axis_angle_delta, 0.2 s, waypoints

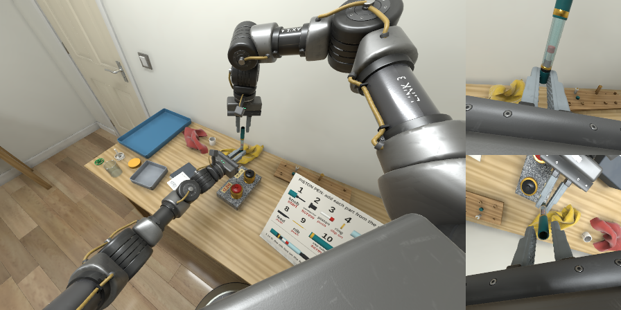R 599 -239 320, 1 -1 -100, 33 94 0, 23. L 598 -238 193, 43 -90 0, -90 -43 0, 12. Base. Head -20 48. Camera 125 -28 749, 63 -23 -74, -34 -94 0

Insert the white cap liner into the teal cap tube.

right position: -0.7 -1.9 2.0; rotation: -0.30 0.08 0.95 0.3; gripper: 1.8
left position: 0.0 0.0 0.0; rotation: -0.61 0.33 -0.72 0.6; gripper: 0.0
base: 0.0 0.0 0.0
head: 0.5 0.0
